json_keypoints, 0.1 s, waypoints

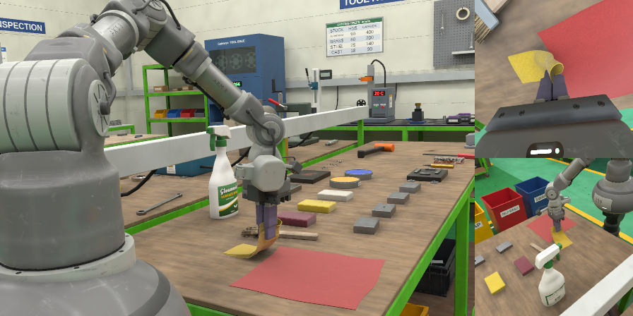R 537 9 908, 1 3 -100, -15 -99 -3, 6. Camera -303 -473 1213, 83 54 -14, 54 -84 -5
{"arm": {"points": [536.1, 5.0, 1028.2, 538.8, 21.7, 908.7, 534.9, -4.5, 907.9]}}

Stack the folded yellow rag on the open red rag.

{"arm": {"points": [520.7, -33.1, 1028.0, 526.6, -10.8, 909.5, 521.1, -35.6, 907.3]}}
